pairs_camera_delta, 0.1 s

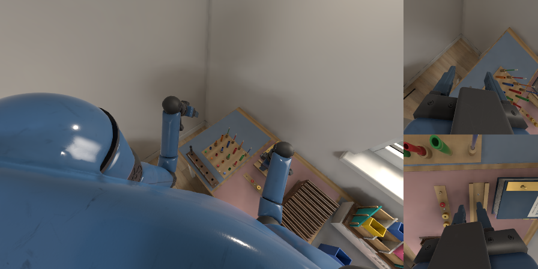R 356 182 773, 1 52 86, 67 -64 37, 28. L -65 -119 761, 24 0 97, 95 22 -24, 70. Base. Camera 1595, 0 -52 -86

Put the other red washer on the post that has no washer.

R: position x=-29 y=+39 z=-6 rotation rx=+0.0 ry=-2.0 rz=-2.3 | L: position x=+0 y=+0 z=+0 | base forward=+0 left=+0 turn_left=+0.0
